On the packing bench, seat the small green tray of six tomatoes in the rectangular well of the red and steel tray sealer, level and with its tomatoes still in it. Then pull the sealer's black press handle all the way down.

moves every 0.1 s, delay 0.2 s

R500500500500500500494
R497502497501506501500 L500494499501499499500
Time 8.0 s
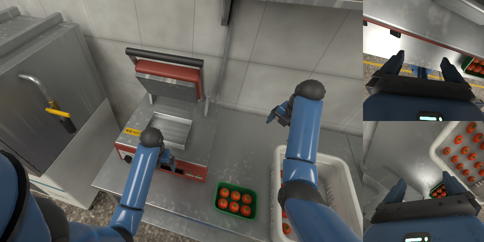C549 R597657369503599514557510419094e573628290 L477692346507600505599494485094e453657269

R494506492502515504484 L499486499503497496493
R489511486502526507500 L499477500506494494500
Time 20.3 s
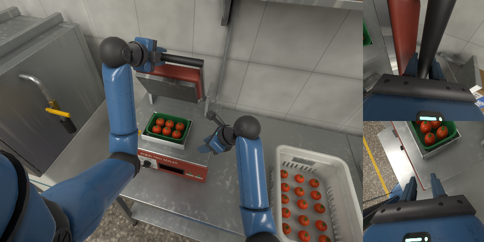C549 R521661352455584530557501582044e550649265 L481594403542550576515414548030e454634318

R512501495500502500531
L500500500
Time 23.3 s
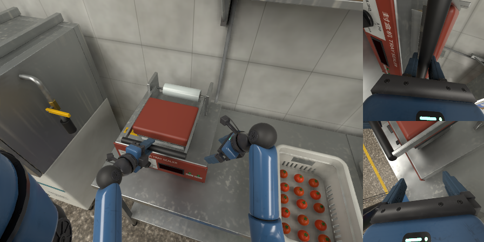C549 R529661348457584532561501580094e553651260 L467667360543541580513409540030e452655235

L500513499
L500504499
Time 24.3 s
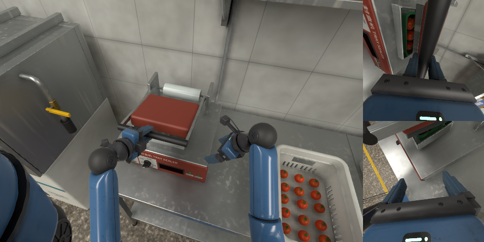C549 R529661348457584532561501580094e554651260 L469642362542545579514411544029e450658252

L509457532
L511460536499501500500
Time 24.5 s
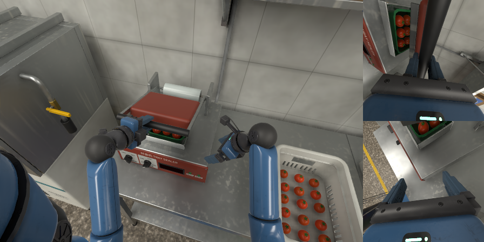C549 R529661348457584532561501579094e554651261 L469634365542546579514411544028e450658258

R500502504499500500500 L512463540
L513466544499501500500
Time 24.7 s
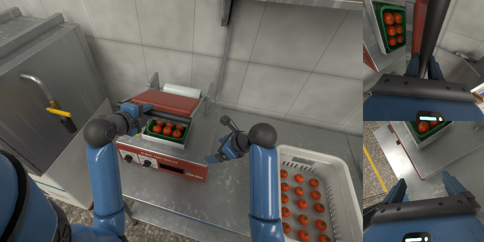C549 R529661348457584532561501579094e554651261 L471623370541546578514412545026e449657273

L514470546
L515475547498501500500
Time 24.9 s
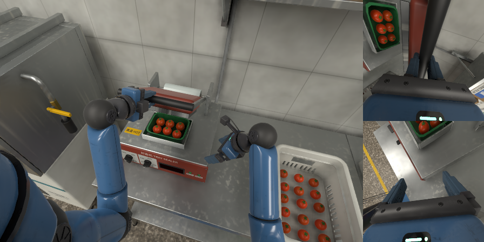C549 R529661348457584532561501579094e554651262 L473614377541547578514412546026e450653288

L514479547498501500532
L513486542
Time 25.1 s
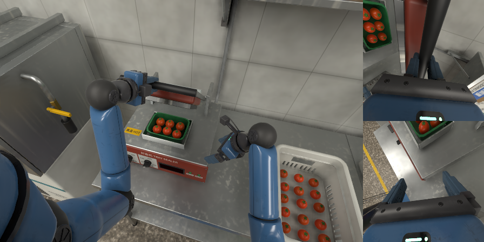C549 R529661348457584532561501579094e554651262 L475605384541547578514412545026e451648301

L511494536499501500500
R501502505 L510499530
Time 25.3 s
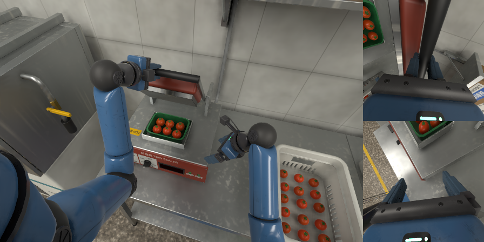C549 R529661348457584532561501579094e554651262 L478597394541548577514413547026e453639315

L507502524499501500535
L501497508499501500500
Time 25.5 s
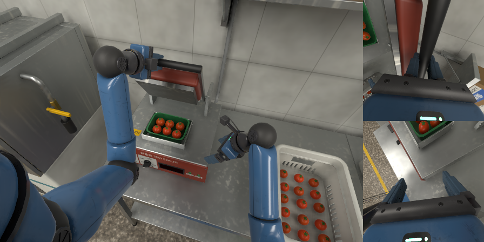C549 R529661348457584532561501579094e554651261 L480594399541549577514413547034e454636318

L494488488500501500513
L487483473502500499500
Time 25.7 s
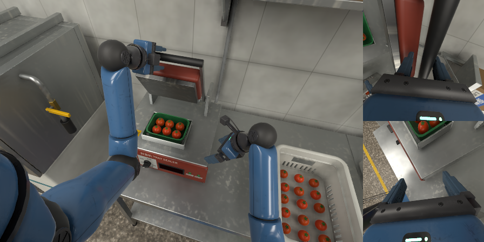C549 R529661347457585531561501579094e553651259 L481594402541550576515414548061e454634317

R499498496 L483481467504500499517
R499499497 L483482467505500499500
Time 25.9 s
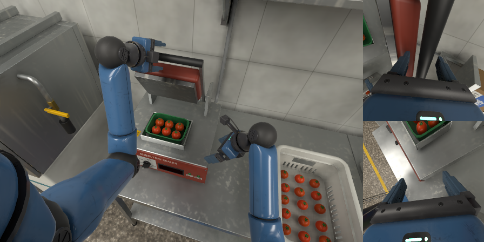C550 R529661347457585531561502580094e553651258 L479592398542549576515414548070e452634317

L485486473505500498510
R501501502 L490490482504500498500
